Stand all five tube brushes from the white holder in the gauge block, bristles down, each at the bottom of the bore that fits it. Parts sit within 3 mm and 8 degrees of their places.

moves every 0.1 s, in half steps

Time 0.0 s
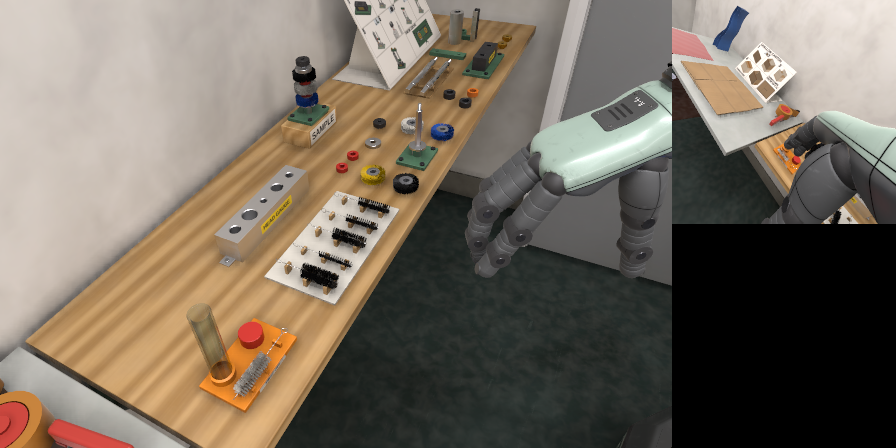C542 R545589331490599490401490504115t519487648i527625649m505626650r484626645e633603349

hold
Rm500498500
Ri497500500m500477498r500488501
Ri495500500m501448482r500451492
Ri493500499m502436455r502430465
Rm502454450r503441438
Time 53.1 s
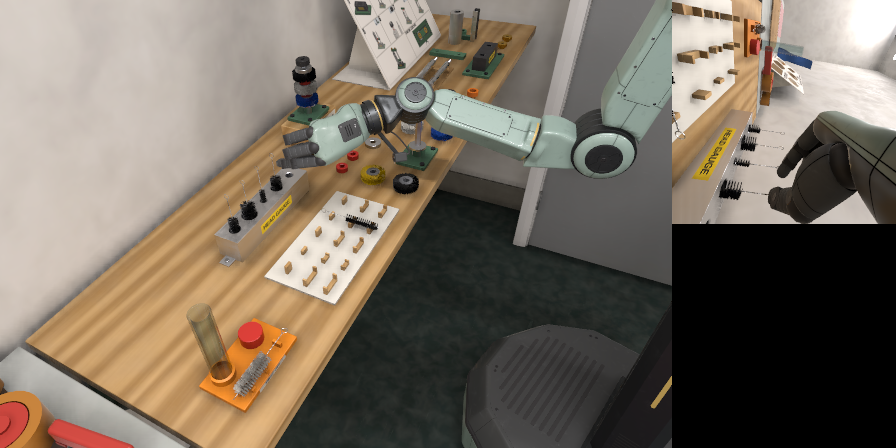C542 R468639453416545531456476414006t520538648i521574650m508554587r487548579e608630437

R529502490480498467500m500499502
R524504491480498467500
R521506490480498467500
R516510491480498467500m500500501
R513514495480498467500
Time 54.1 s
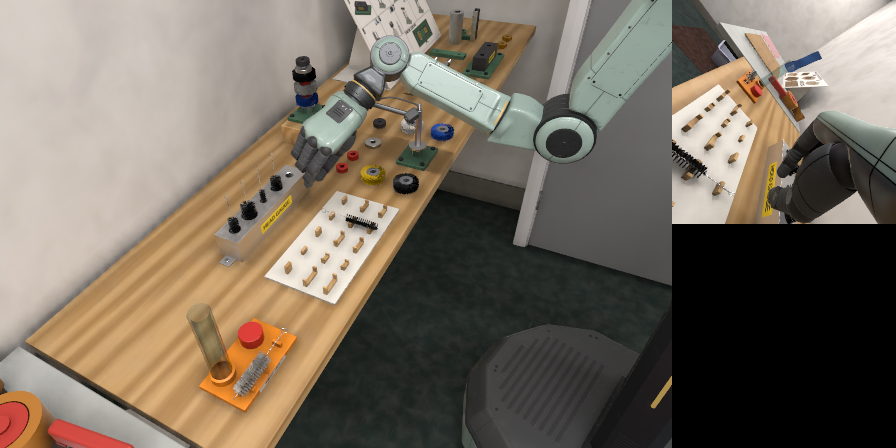C542 R479647448457590503444476421006t519539649i521574650m508553589r487548580e592625445

R503520503480498467500
R501522504480498467500
R499522504482498468500
R497522503482498468500
R497520505480498467500
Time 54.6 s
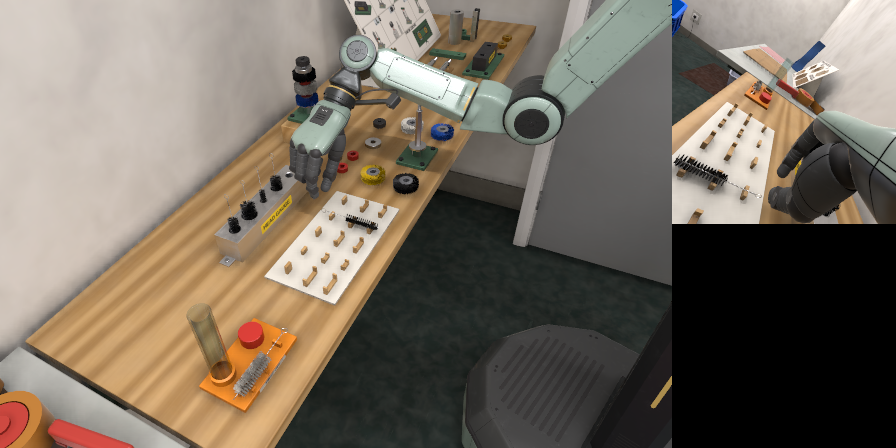C542 R481654448490598483438480424006t519539649i521574650m508553589r487548580e579618451

R497518505482498470500
R495514503487498477500
R496510501491498484500
R498504500496500491500
hold
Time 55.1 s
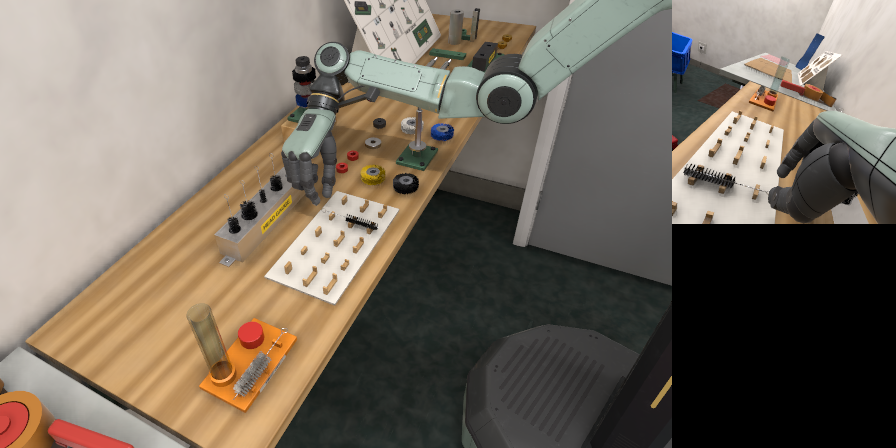C542 R481658449510595471436484425006t519539649i521574650m508553589r487548580e569611456

hold
hold
R500514498
R500528498
R501532496
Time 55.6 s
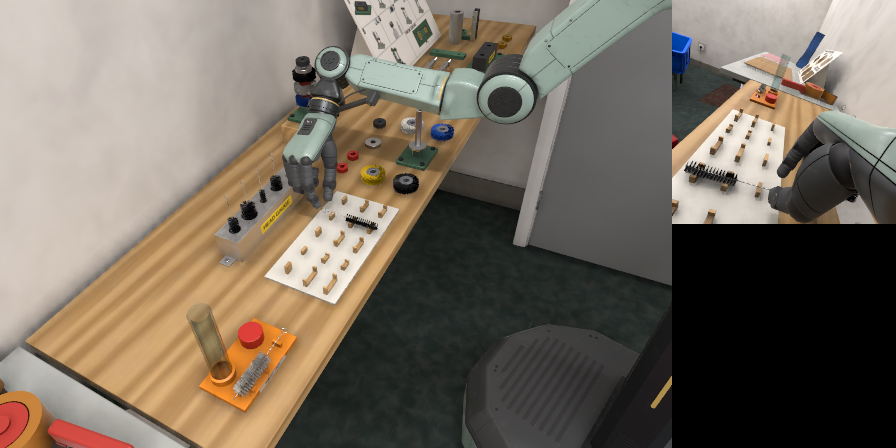C542 R481661448510595471435484425006t519539649i521574650m508553589r487548580e570611456

R501528496502500502500
R501520496
R500512498
R500504500500500500500
hold
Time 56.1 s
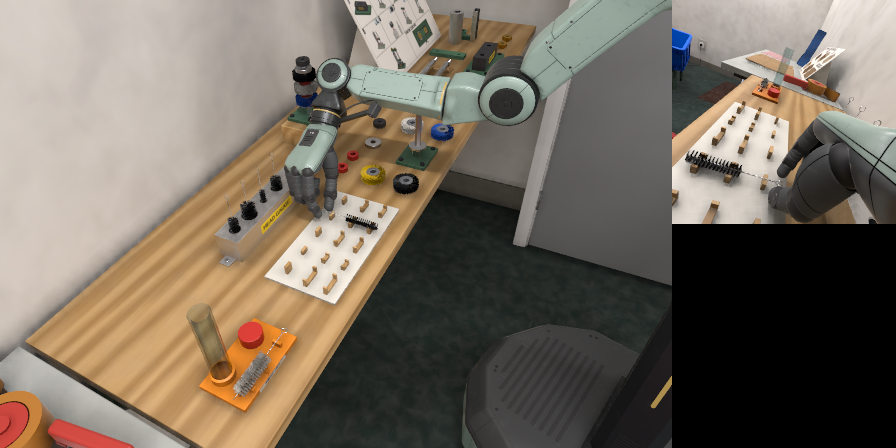C542 R481666447509595471436484425006t519539649i521574650m508553589r487548580e570612455

hold
Rt500501500i500498500
Rt500504500i501494500
Rt500504500
Rt500504500i501494500
Rt500504500i501494500
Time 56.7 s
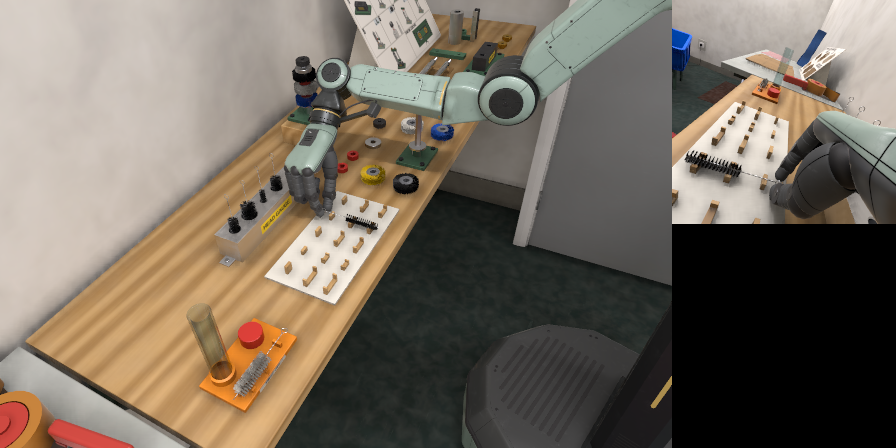C542 R481666447509595471436484425000t520543649i522567651m508553589r487548580e570612456

Rt500504500i501494500
Rt500504500
Rt500504500
Rt500502499i500496499
Rt501505498i501492498m500499498r500500498
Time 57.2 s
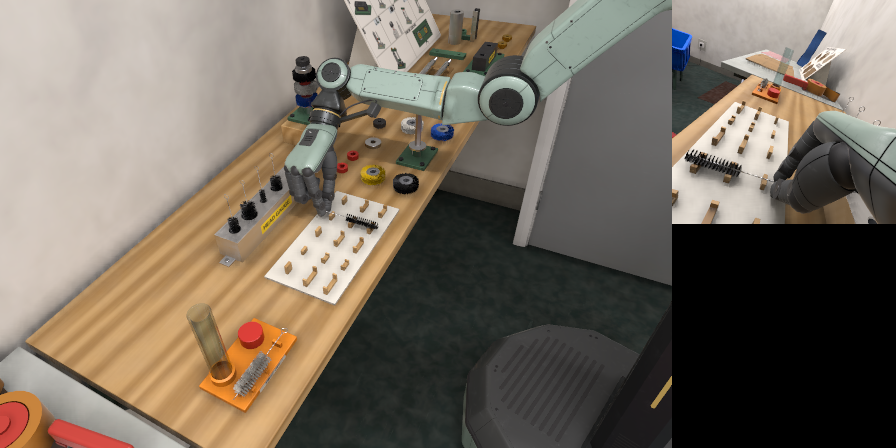C542 R481666447509595471436484425000t520546649i522563651m508553589r487548580e570612456

Rt501509497i502488496m500499496r500500496
Rt501510497
Rm500500496r500500496
Rt501510497m500500496r500500497
Rm500500496r500500497
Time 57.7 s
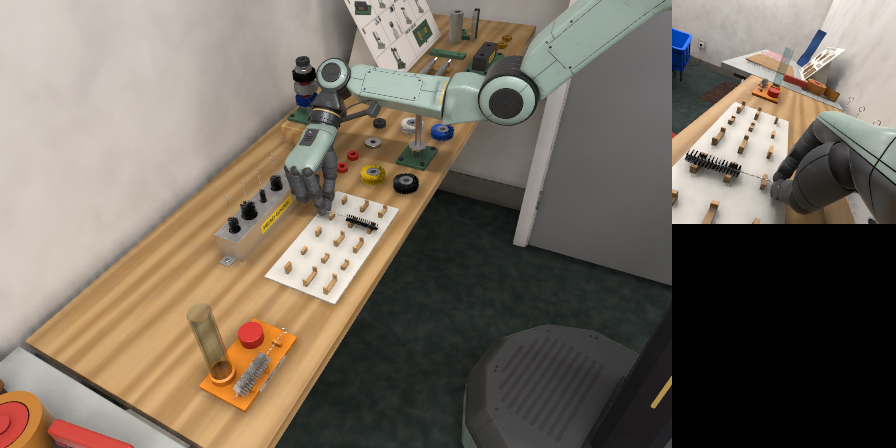C542 R481666447509595471436484425000t520547648i523562650m508552583r487548574e570612456

Rm500500496r500501497
hold
R500496500m500500496r500501497
R500482500
R502466500502500502500m500501497r500501497
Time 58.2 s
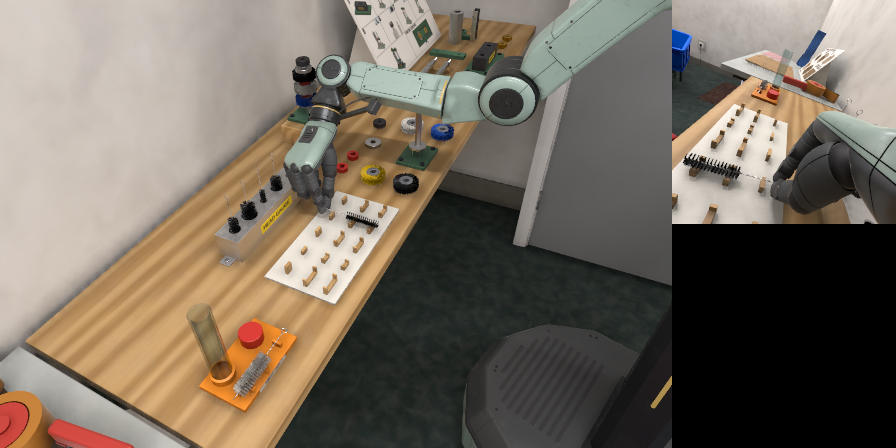C542 R481663448509595472436484425000t520547648i523562650m508552577r487550570e570612455

R502450500506500509500
R502440498510502519500
R502434500513502523500m500501499r500502499
R501432504517502526500
R496436509519502528500
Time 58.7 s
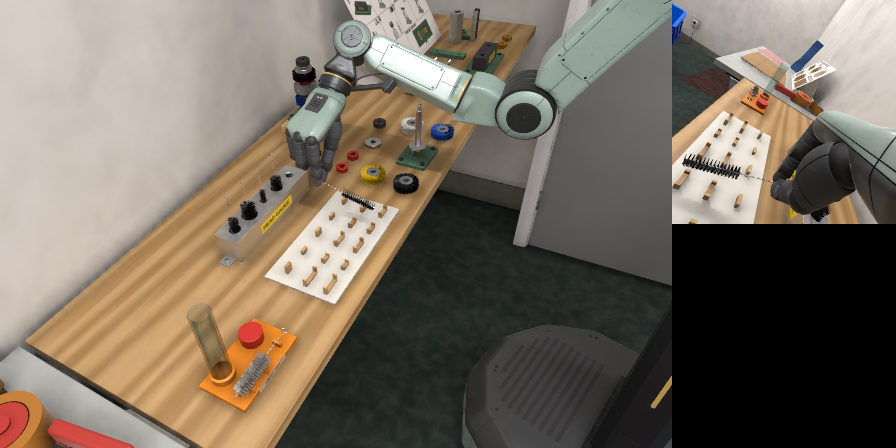C542 R480647448491598483438481424000t520547648i523562650m508554576r487552567e577617452

R493444513519502528500
R491450514519502528500
R490456518518502530500
R490462520519502528500
R487468522519502528500
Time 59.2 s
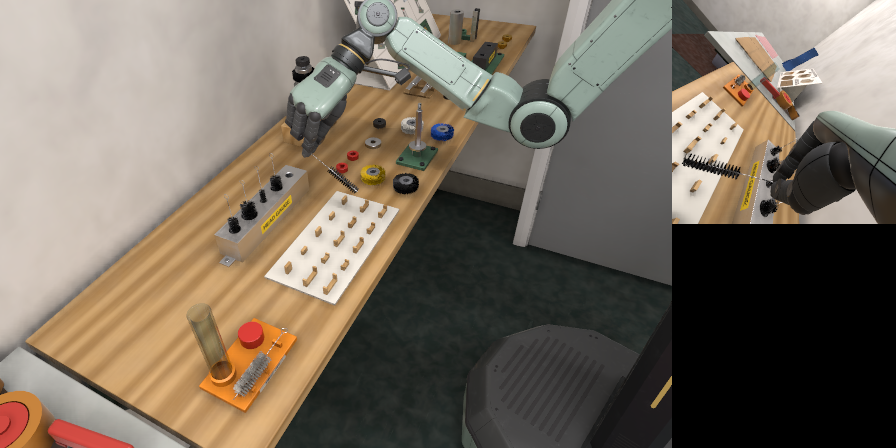C542 R476632454461592503442478421000t520547648i523562650m508554575r487552567e583621449

R485472521518502530500
R487476522518502530500
R487478522518502530500
R485482521518502530500
R486484519518502530500
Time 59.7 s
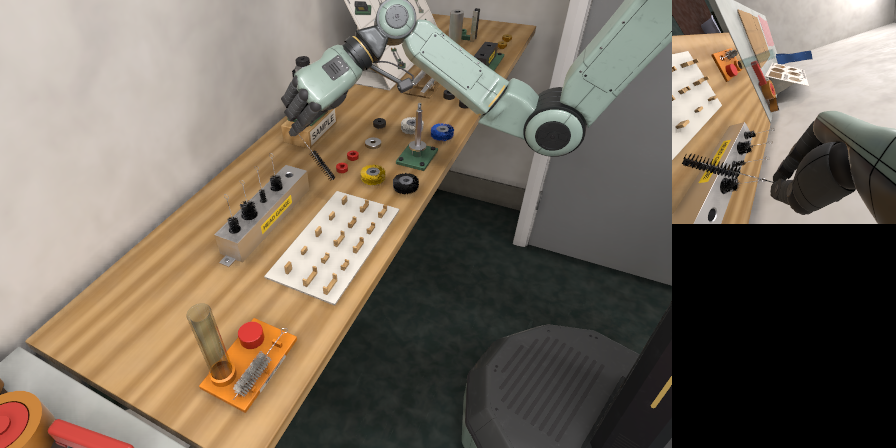C542 R471626461437576519447477418000t520547648i523562650m508554575r487552567e590624447

R486490517520502529500
R486492517520502531500
R488496516518502530500
R489498512518502530500
R490502510520502531500
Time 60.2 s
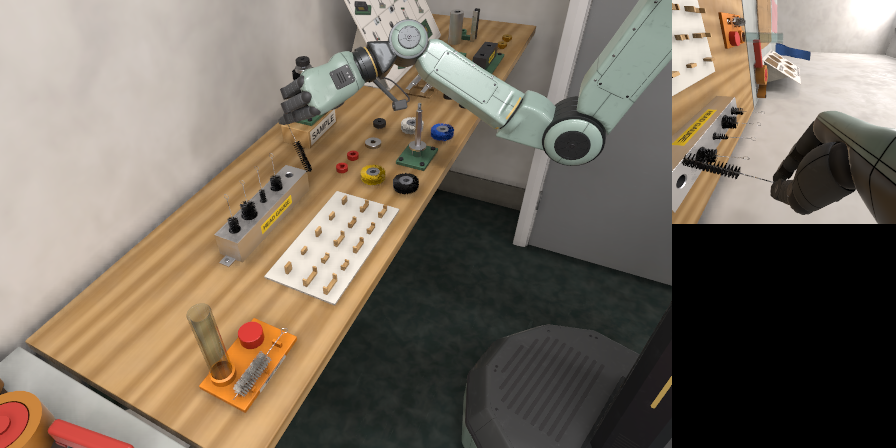C542 R467623466420550532452478415000t520547648i523562650m508554575r487552567e598627444

R492506507520502531500
R493510503518502530500
R495512503517502528500
R498512502513502523500
R500510500509502514500
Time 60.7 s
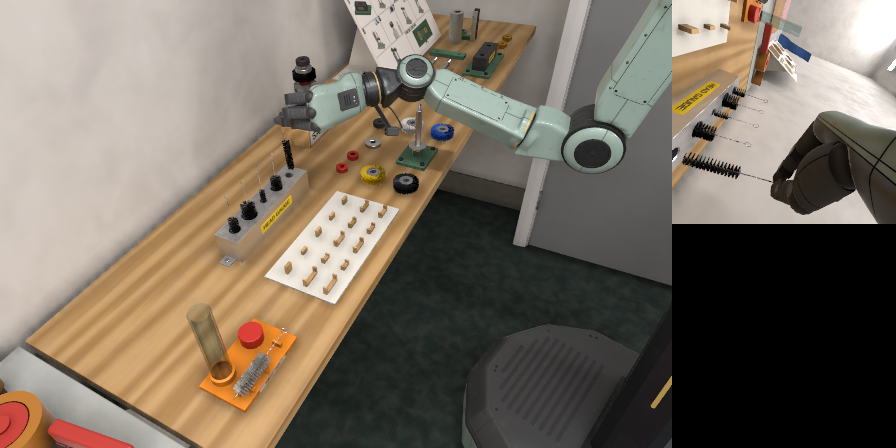C542 R465624468412525539456480413000t520547648i523562650m508554575r487552567e605630440

hold
hold
Rt502510497i501491497
hold
R500502500500500502500
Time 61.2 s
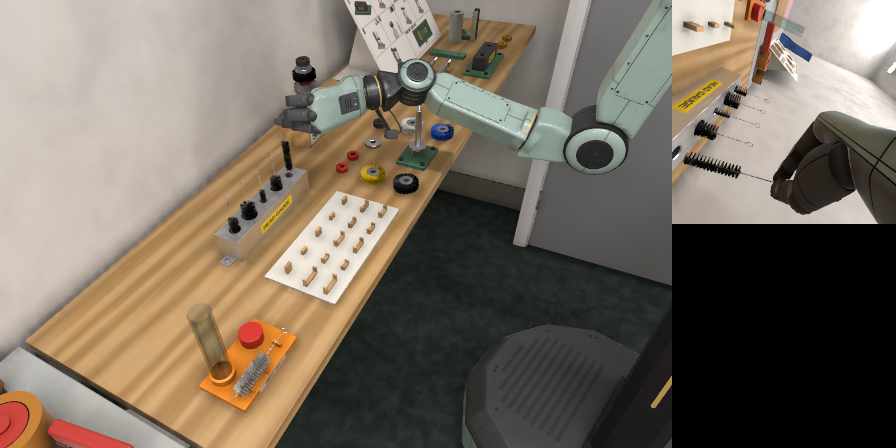C542 R465625468411523540456480413000t520547648i523562650m508554575r487552567e606630440

R500504500
R500506500497502503500
R498508500
R498510500498500502500
R498510500500500502500
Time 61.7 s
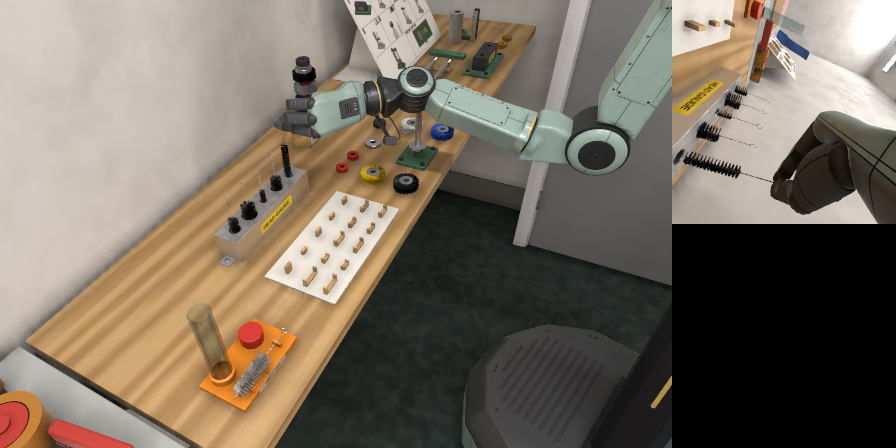C542 R465627467411521540455478413000t520547648i523562650m508554575r487552567e607630439

R500516500
R500520500
R500522500
R500524500
R502528500
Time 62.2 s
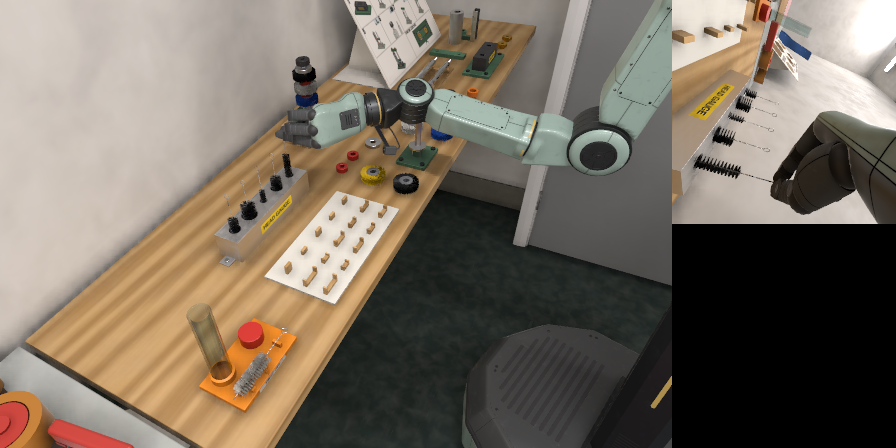C542 R465633467411521540455478413000t520547648i523562650m508554575r487552567e608630439

R502526500
R500524500
R500520500
R500516500
R500510500
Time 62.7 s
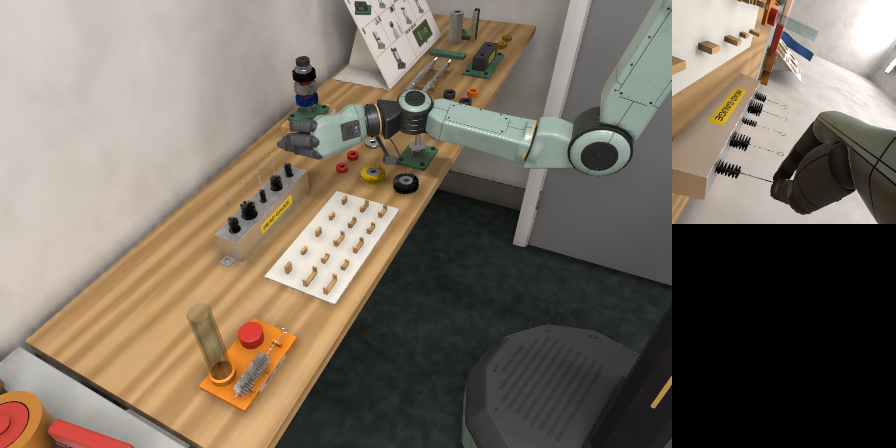C542 R465638468411521541455478413000t520547648i523562650m508554575r487552567e608630439

R500506500
hold
hold
R500502498t502508497i501493497
Rt501503499i500497499
Rt500499500i501500500
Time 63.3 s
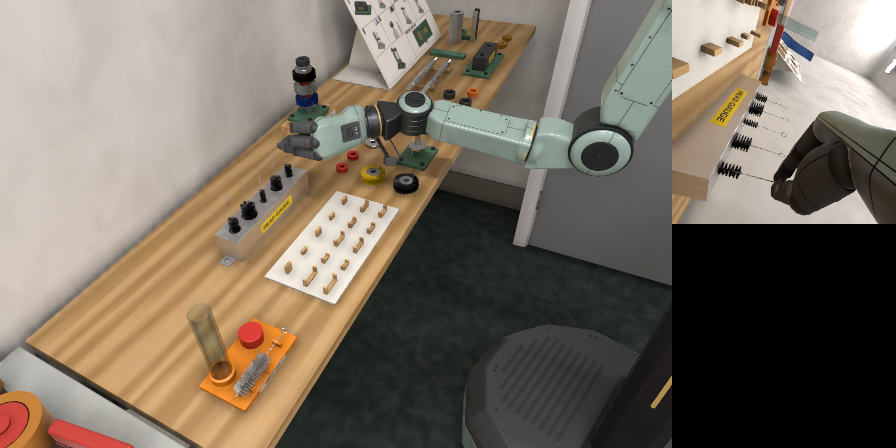C542 R465639467411521541455478413000t519547648i522563650m508554575r487552567e608630439

Ri501500500
R502500500t500499500i500500501
R504500499t500499500
R522500490498500498500t500497500i499502500
R543496480499500496500t501494500i499508500m500499503r500499503
R554486475496500491500t501492500i498513500m500499507r500498506
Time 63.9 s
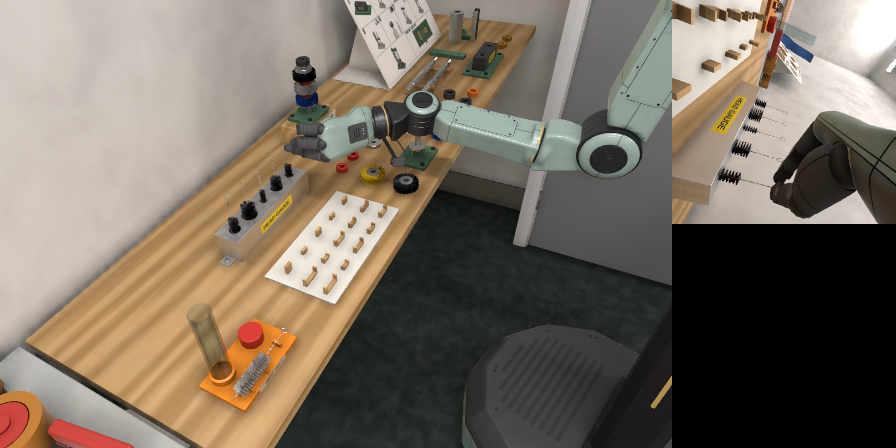C542 R470639465411523540455478413000t519542648i522565651m508554576r487552568e613631437

R556476475491500484500t500494500i498511500m500500508r500499506
R548470477488500477500t500498500i499504499m500497506r500499507
R541466482489500473500t500501500m500498505r500499506
R536460485488500471500t500502500m500499504r500498505
R536454485486500468500
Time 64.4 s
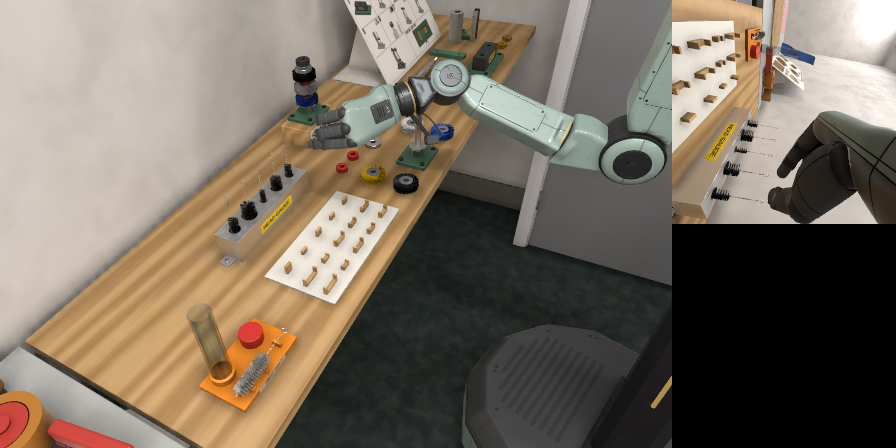C542 R483632459419545537451480416005t520538649i521573650m508551587r487549578e620632434

R533452487484500468500m500501502
R529452488485500466500m500501502r500500501
R529452488485500466500
R527452487484500468500
R525460489487500473500
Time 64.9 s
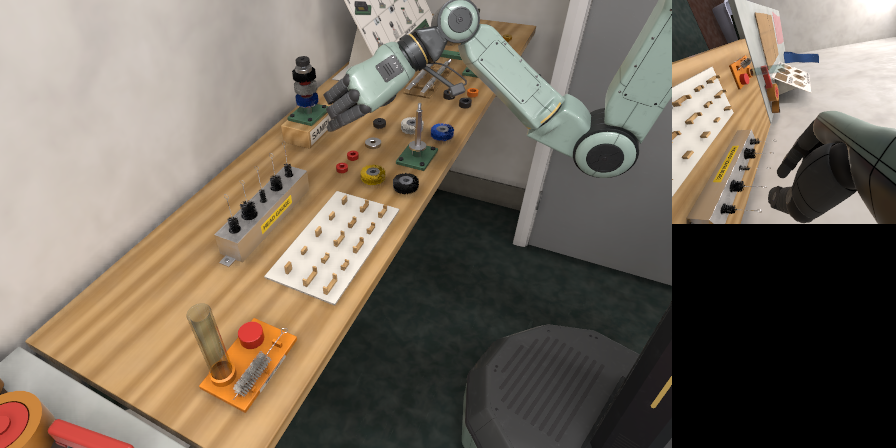C542 R493620454436572529445483418005t520539649i521573650m508552589r487549580e608630438

R520470492492500478500
R511482494495500487500
hold
hold
R500500500
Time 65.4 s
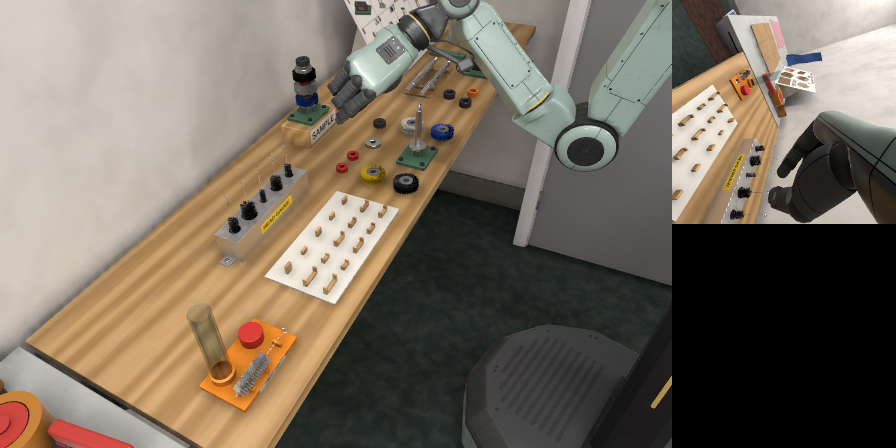C542 R496616453444579526443486419005t520539649i521573650m508552589r487549580e603629441

hold
hold
hold
hold
hold
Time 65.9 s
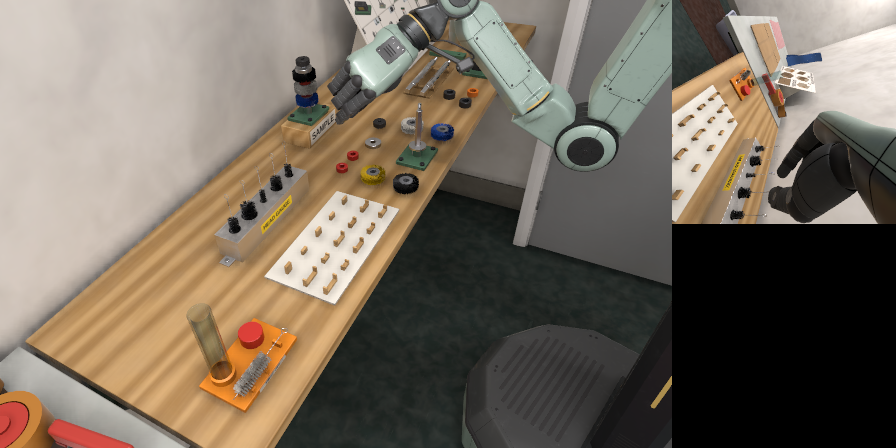C542 R496616453444579525443486419005t520539649i521573650m508552589r487549580e602629441

hold
hold
hold
hold
hold
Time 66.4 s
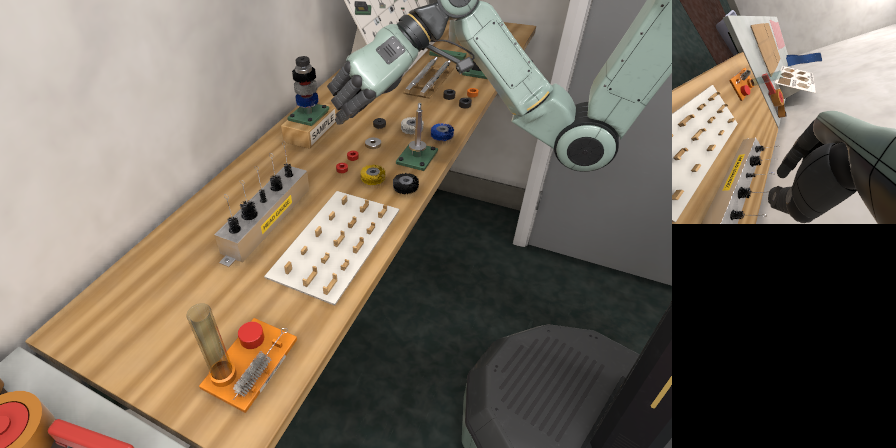C542 R496616453444579525443486419005t520539649i521573650m508552589r487549580e602629441

done
